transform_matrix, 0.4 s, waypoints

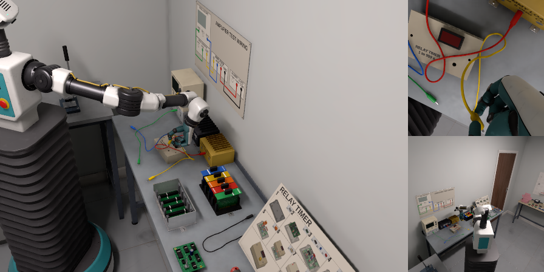R 188 -608 157, -44 79 -42, 25 -34 -90, 1, tips 17 35 106, 18 59 108, 6 44 66, -10 42 59, -21 40 53. Base. Camera -1124 -1164 1207, 78 23 -58, 31 -95 3
matrix: 0.862 0.252 -0.440 0.188 0.504 -0.343 0.792 -0.608 0.049 -0.905 -0.423 0.157; gripper: 0.001; thumb: 0.017 0.035 0.106; index: 0.018 0.059 0.108; middle: 0.006 0.044 0.066; ring: -0.010 0.042 0.059; little: -0.021 0.040 0.053
base: 0.000 0.000 0.000

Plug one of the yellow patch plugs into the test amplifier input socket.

matrix: 0.831 0.320 -0.454 0.193 0.541 -0.283 0.792 -0.603 0.125 -0.904 -0.408 0.167; gripper: 0.000; thumb: 0.018 0.038 0.105; index: 0.019 0.056 0.106; ring: -0.010 0.042 0.058; little: -0.021 0.041 0.053
